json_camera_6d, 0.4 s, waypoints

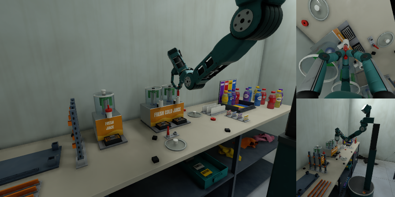R 220 -82 1000, 6 97 25, -60 23 -76, 4, tips 0 -10 152, 9 5 152, -10 6 152. Base. Camera 452, -4 -97 -24
{"arm": {"position": [0.220, -0.082, 1.000], "rotation": [0.795, 0.107, -0.597, -0.604, 0.234, -0.762], "gripper": 0.004, "thumb": [0.000, -0.010, 0.152], "index": [0.009, 0.005, 0.152], "middle": [-0.010, 0.006, 0.152]}, "base": [0.000, 0.000, 0.000]}

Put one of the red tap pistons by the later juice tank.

{"arm": {"position": [0.220, -0.071, 1.002], "rotation": [0.795, 0.116, -0.595, -0.605, 0.218, -0.766], "gripper": 0.000, "thumb": [0.000, 0.002, 0.145], "index": [-0.007, -0.004, 0.142], "middle": [0.006, -0.003, 0.142]}, "base": [0.000, 0.000, 0.000]}
